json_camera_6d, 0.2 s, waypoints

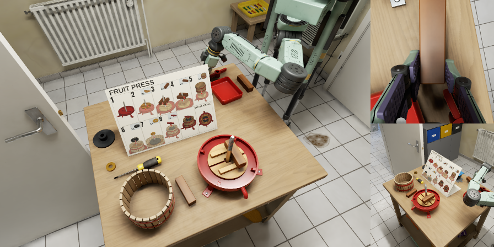R 89 -251 1193, -30 61 74, -13 -79 60, 31. Base. Camera 857, -4 -60 -80
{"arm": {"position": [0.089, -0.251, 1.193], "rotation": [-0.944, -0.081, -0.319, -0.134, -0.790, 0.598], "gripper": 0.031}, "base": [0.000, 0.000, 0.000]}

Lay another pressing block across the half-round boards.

{"arm": {"position": [0.112, -0.243, 1.147], "rotation": [-0.941, -0.062, -0.334, -0.160, -0.786, 0.597], "gripper": 0.024}, "base": [0.000, 0.000, 0.000]}
